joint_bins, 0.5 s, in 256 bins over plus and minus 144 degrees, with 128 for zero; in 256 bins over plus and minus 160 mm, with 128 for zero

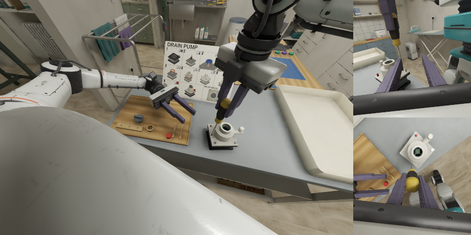R joints 108 5 -90 84 -72 93 -74, 419 44 251, 0 0 -100, -45 -89 0, 29. L joints 67 58 -96 79 -7 81 63, 401 156 164, -26 -96 -5, -96 27 0, 50. Torso joints 374. Base. Head 32 52. Camera 134 40 525, 52 32 -79, 53 -85 0

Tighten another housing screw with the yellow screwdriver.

125 132 132 134 125 131 85 37 128 128 128 128 128 128 128 99 128 128 128 128 128 128
